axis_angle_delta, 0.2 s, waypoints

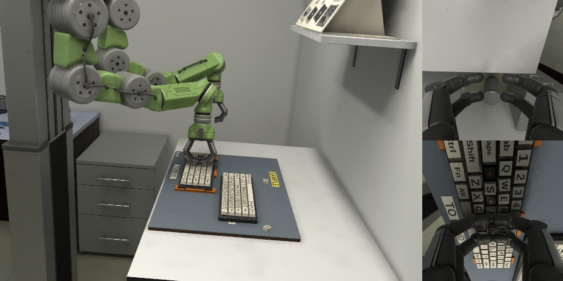R 390 110 35, 0 -15 -99, 100 0 0, 0, tips 18 -9 129, 18 7 128, -18 7 129, -18 -7 129. L 410 482 91, 0 5 -100, -100 0 0, 28, tips 18 22 130, 18 -22 131, -18 -22 131, -18 22 131. Base. Camera 459 -1273 575, -2 95 -31, 100 5 7

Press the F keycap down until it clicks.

right position: 2.0 -0.9 2.0; rotation: -0.10 0.00 0.99 7.4; gripper: 2.8; thumb: 0.0 -1.2 0.2; index: 0.0 1.5 0.3; middle: 0.0 1.4 0.1; ring: 0.0 -1.4 0.2
left position: -0.1 0.0 0.0; rotation: 1.00 -0.09 -0.02 0.7; gripper: 2.9; thumb: 0.0 0.0 0.0; index: 0.0 0.0 0.0; middle: 0.0 0.0 0.0; ring: 0.0 0.0 0.0
base: 0.0 0.0 0.0
